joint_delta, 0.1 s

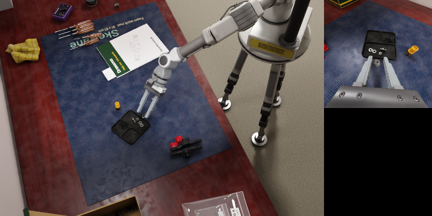R joints -81 67 -39 80 116 36 80, 374 653 28, 18 70 -69, 97 -25 0, 33. Torso joints 217. Camera -109 1380 1456, 25 -46 -85, -91 -42 -4

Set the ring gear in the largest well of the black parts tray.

R500505503500509499492500
